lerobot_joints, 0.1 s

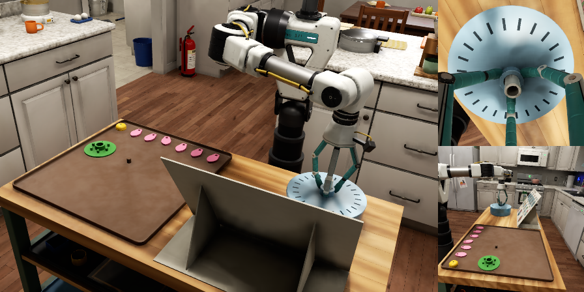R joints 98 -8 -96 65 -83 87 -50, 496 226 94, 1 -1 -100, 53 -85 2, 31, tips 0 -21 199, 19 11 199, -19 11 199. Torso joints 343. Base. Camera 1444 299 728, -80 -33 -50, -41 91 5
{"j1.pos": 98.4, "j2.pos": -7.7, "j3.pos": -96.3, "j4.pos": 64.6, "j5.pos": -82.9, "j6.pos": 86.5, "j7.pos": -50.0, "grip.pos": 18, "thumb_x.pos": 0.0, "thumb_y.pos": -20.7, "thumb_z.pos": 198.6, "index_x.pos": 19.0, "index_y.pos": 11.3, "index_z.pos": 198.7, "middle_x.pos": -19.2, "middle_y.pos": 11.3, "middle_z.pos": 198.9, "t1.pos": 343.2, "forward.pos": 0.0, "left.pos": 0.0, "turn_left.pos": 0.0}

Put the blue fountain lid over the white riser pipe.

{"j1.pos": 98.3, "j2.pos": -7.8, "j3.pos": -96.3, "j4.pos": 64.4, "j5.pos": -83.0, "j6.pos": 86.5, "j7.pos": -50.1, "grip.pos": 20, "thumb_x.pos": 0.0, "thumb_y.pos": -23.3, "thumb_z.pos": 198.7, "index_x.pos": 21.2, "index_y.pos": 13.1, "index_z.pos": 198.8, "middle_x.pos": -21.7, "middle_y.pos": 12.8, "middle_z.pos": 199.0, "t1.pos": 343.2, "forward.pos": 0.0, "left.pos": 0.0, "turn_left.pos": 0.0}
